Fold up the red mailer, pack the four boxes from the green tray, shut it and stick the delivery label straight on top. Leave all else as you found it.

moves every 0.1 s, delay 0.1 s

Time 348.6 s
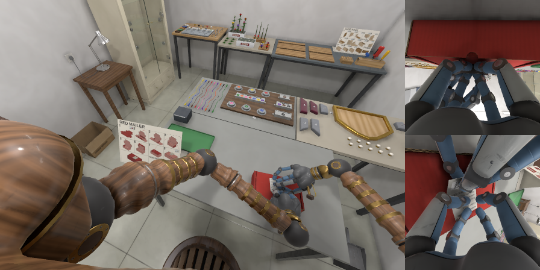C550 R603705343436577510465460585026t500479677i524500679m500525679r481503676e651626235 L600705327527564572422558477007t500519677i516502677m503492680r494503680e499636334

Rt500492504r489494505 Lt499498499i496499498m498508496r507498496
Rt500491504r488494505 L499499500t500500499i500500501m500501500r501500500
Rt500491504r487494505 L499498499t500501500i501500500m500499500r499500499
Rt500490505r486493506 L499497499t500502500i502500500m500499499r498500499
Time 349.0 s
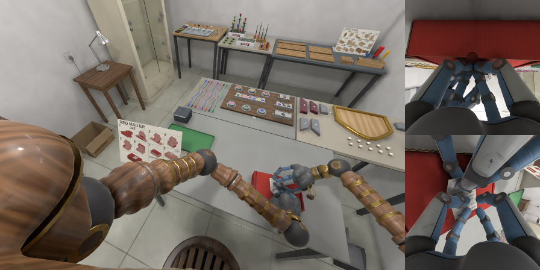C550 R603705343436577510465460585026t500479677i524500679m500525679r480502677e651626235 L601705327527564572422558477009t500520677i516503677m503490681r492503680e499636334

Rt500489505r485493506 Lt500502500i503499500m500498499r498500499
Rr484493506 L498497499t500503500i504499500m500497500r497500500
R498506499t500488505r483493506 L498497498t500505500i506499500m500497500r497500500
Rt500488506r482493507 L498497497t500505500i506498500
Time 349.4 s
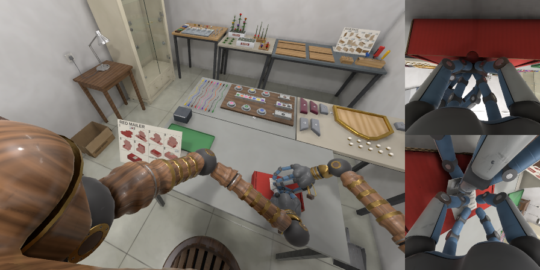C550 R603705343436577510465460584027t500478677i524500679m500525679r480501677e651626235 L601705327527564572422558477014t500522677i518504677m503488680r490503679e499635334

Rt500487506r481493507
Rr480493507 L497498496t500503500i502499501
Rr480493507 L496498494i499500500
Rt500486505r479493507 L495498492
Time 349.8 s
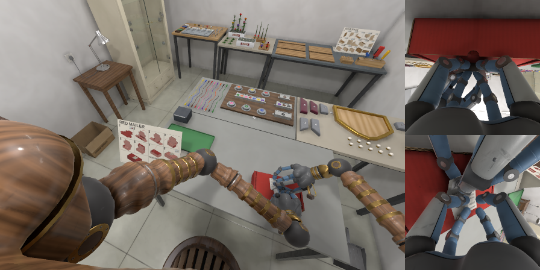C550 R603705343436577510465460584027t500477678i524500679m500525679r480500677e651626235 L600704326527564572422559477019t500525677i523502677m503487680r488503679e499636334

R498507498500500500500t500486506r478493508 L496499490t500500501i498500500m499498500r498499500
Rt500486506r477493508 L497499488t500498501i499499501m498493500r493498500
Rt500486506r477493508 L496497485t500497501m498491499r490498499e506500495
Rt500485506r476493508 L495495483t500497501i500499501m498493500r492498500
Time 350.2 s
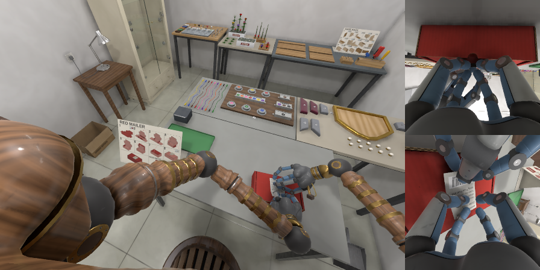C550 R603704343436577510464459584028t500477678i524500679m500525679r479500677e651626235 L599704321527564572422558477023t500525678i521501678m502482679r483502679e500637332

Rr475493508 L495492482t500497501
L495490484m499499500
Rr474493508 L496491488i500499500
Rt500484505r473493508 L498494492
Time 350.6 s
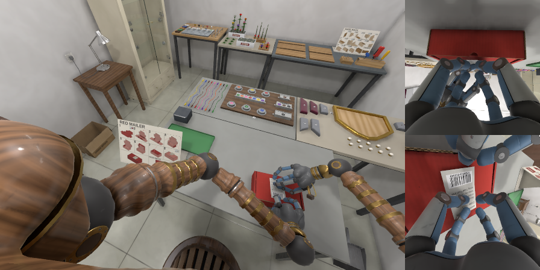C550 R603704343436576510465459584029t500476679i524500679m500525679r478500677e651626235 L597700314527564572422558477023t500522679i522500679m500479679r479501679e501637331

L499497496
Rr472493508
hold
Rr471494509
Rt500486506
Rt500487506r470494509
hold
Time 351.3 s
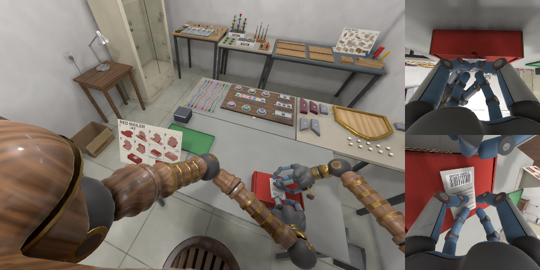C550 R603704343436576510465459584030t500475679i524500679m500525679r478500678e651626235 L597699313527564572422558477023t500522679i522500679m500479679r479501679e502637330

Rt500487505r469494509
Rt500487505
Rr468494509
Rt500488505
Rr467494509 L500500500
R499508499 L497498500
R499503499t500488504 L481488500e491498511
R499497499r466494509 L464478499e481498518
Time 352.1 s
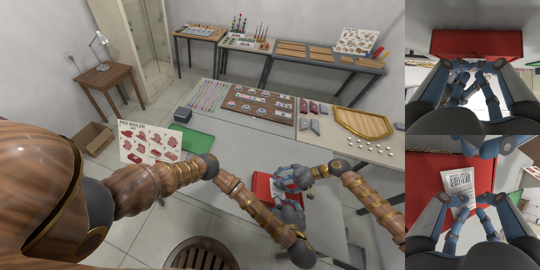C550 R602704343436576510464459584032t500473680i524500679m500525679r476500679e651625235 L594697313527564572422558477023t500522679i522500679m500479679r479501679e500637332

R499494498t500491503r467494509 L459475499e478499518
R499492497t500497501r472495507 L461476499e483494518
R499493495t500507498r478495506 L468480498e503474523
R499496494t500510497r484496504 L479487498e525453526
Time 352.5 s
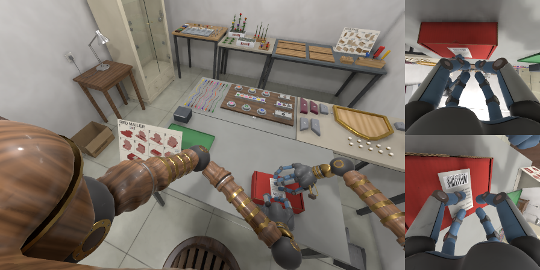C550 R602700341436577510464460584038t500467682i524500679m500525679r459498685e653624232 L578687312528564572422559478023t500522679i522500679m500479679r479501679e494632342

R499499493t500508497r492497502 L486492500e528453520
R499499493t500504498r497496500 L488493500e519467512
R497499492r502496499 L488492499e512476508
R496498492r506496498 L487492499e510478507
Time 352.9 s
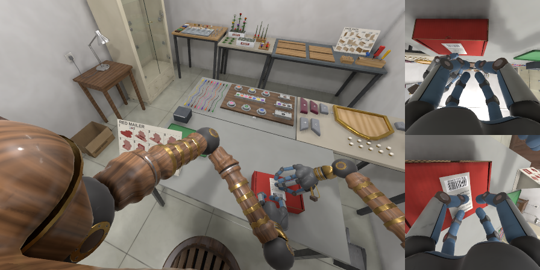C550 R601699339436576510465459584030t500475679i524500679m500525679r456497685e652624229 L572684312528564572422559478023t500522679i522500679m500479679r479501679e502616348

R497498493r509499497 L487493499e510478506
R497500490r514503495 L490494499e508483504
R495504484r513504495 L495497499e504491502
R495508483r510503496 L498499499
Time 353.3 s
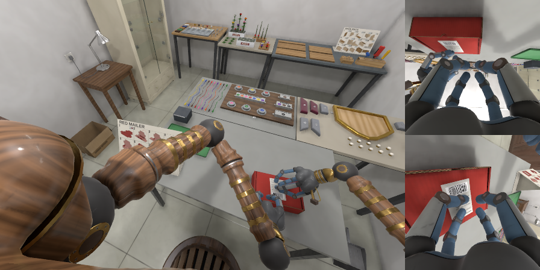C550 R600700334436577510465460584030t500475679i524500679m500525679r470498681e652624225 L569682312527564572422559478023t500522679i522500679m500479679r479501679e505609350

R496512489
R497513495
R499512498e498503504
R499509499r499500501
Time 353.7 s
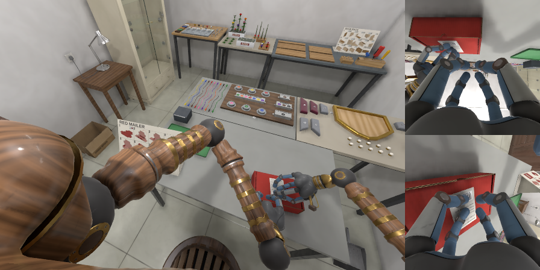C550 R600705331436576510465459584028t500477678i524500679m500525679r478502677e651627223 L569682312527564572422558477023t500522679i522500679m500479679r479501679e505609350

hold
Rr494497503
Rt500495503r493496504 L499500500
Rt500494504r492495505
R499501500t500488504i505500500m500505500r486494505 Lt500504500i504500500m500496500r495499500
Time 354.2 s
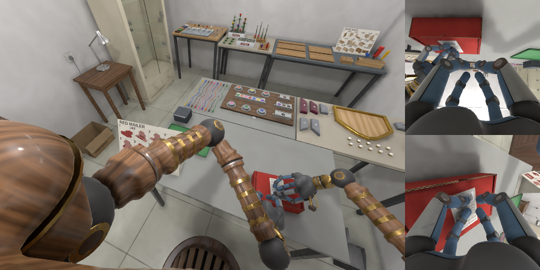C550 R600705331436576510465460584026t500479677i524500679m500525679r480503677e651626223 L569682312527564572422558477023t500522679i522500679m500479679r479501679e505609351

R498491500t500480503i511500500m500511500r477494504 Lt500510500i510500500m500490500r490499500
R498480500t500474502i516500500m500516500r468494503 Lt500512500i513500500m500487500r487500500
R499472499t500476500i518500500m500518500r465497501
R501472498t500488499i516500500m500516500r482501499e508487499 L493496503498498500500
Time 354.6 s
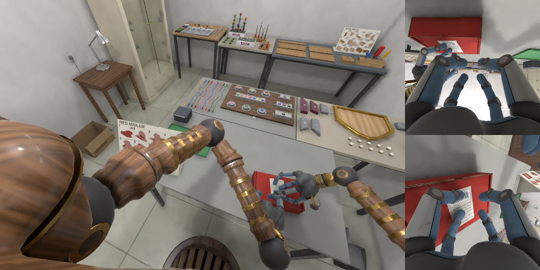C550 R600698331437577510465460584067t500453680i539500679m500539679r451497680e652624222 L569682312527564572422558477046t500533679i533500678m500467679r467500679e505609350

R507481496t500497499r497503499 L480488515494492500500r498500500e479493518
R512490494500500499500r506503499 L470482526490488500500e472477529
R515494493499501499500 L466480531489486499500e473460533
R518494492499501499500t500501500 L464479532489485499500e472449533
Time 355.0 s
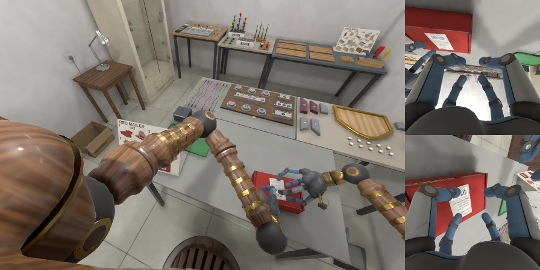C550 R605692329438577510465461585080t500450679i549500679m500549679r449500679e655619219 L558675321517573567427555459049t500534679i535500679m500465679r465500679e495599361

R519494491500501498500 L464479531488485500500e469443531
R518493490500501498500 L464479531488484500500e465438529
R517492490 L464479531488484501500e454452525
R517492491499501498500 L463479532488485501500e438471522
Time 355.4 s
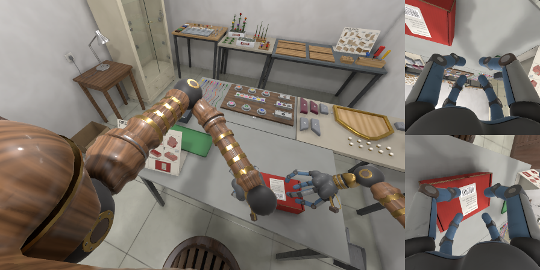C550 R614690325439579511465461585080t500450679i549500679m500550679r450500679e656616214 L542667335503583555440546434050t500534679i535500679m500465679r465500679e478576373

R517493492499501498500 L463479532488485500500e431483517
R517493492499501498500 L463479533488485500500e431485511
R518494492 L464480532488485500500e432487506
R518494491500501499500 L465480531489485500500e434487502
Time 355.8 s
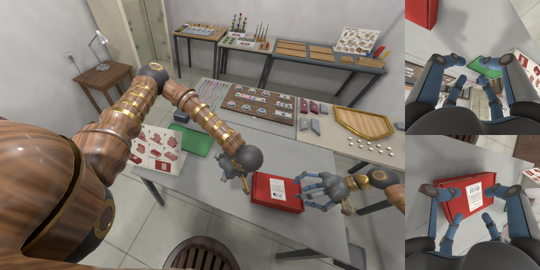C550 R621687322441580511466463586080t500450679i550500679m500550679r450500679e658613211 L528659346494591540455533417050t500534679i535500679m500465679r465500679e455570378

R518493491500501498500 L465480531489485500500e438489497
R518493491499501498500 L464480531489485500500e440492493
R517493491499501498500e503494502 L463480532489485499500e443492490
R517493492e503494497 L463481532489486499500e448492488
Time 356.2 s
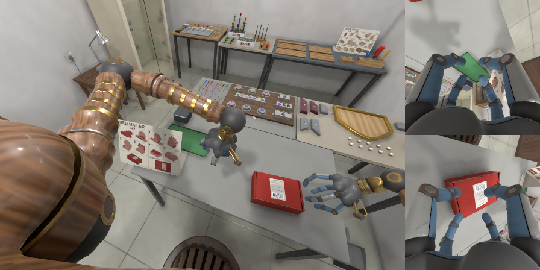C550 R631685318444582511466465587080t500450679i549500679m500550679r450500679e659610207 L510650362488597519478516404050t500534679i535500679m500465679r465500679e419565375

R517493492500501498500e503494497 L463481532488486500500e455494486
R518493491499501498500e503492497 L464480531488485500500
R518493491499501499500e503492498 L464481531489485500500
R518493491500501499500e503492498 L464484531489486500500
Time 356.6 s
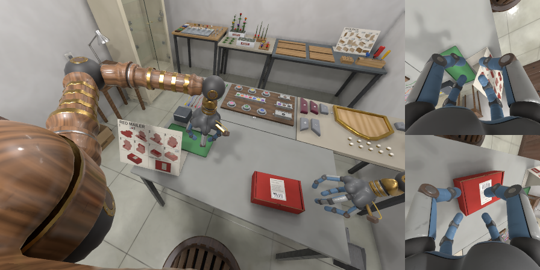C550 R640681314445583511467466588080t500450679i550500679m500550679r450500679e661606204 L495641375487599497500498400050t500534679i535500679m500465679r465500679e400562369

R517493491500501498500 L463489532489486500500
R517493492499501498500 L463495532489486500500
R518493492499501498500 L463502531489486500500
R518493492 L463508531489485500500e490510494
